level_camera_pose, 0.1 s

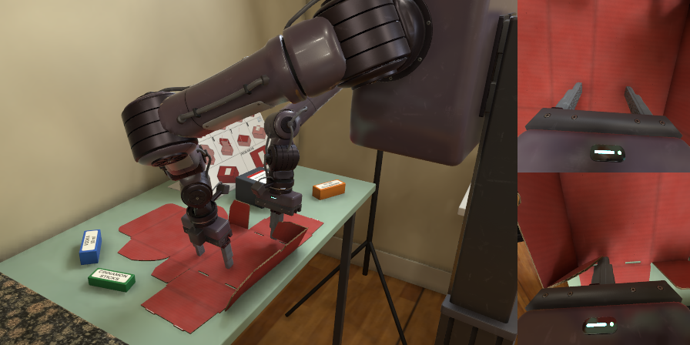R 52 602 1025, -6 99 -9, -82 1 58, 0. L -99 615 938, 15 97 21, 81 0 -58, 80. Base. Camera 632, 1 39 92, 100 -1 0
R513651506494599491418501558000 L475654485515597521581500442080 B500500500

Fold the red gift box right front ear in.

R509650511494599490418501558000 L476654484515597520581500441080
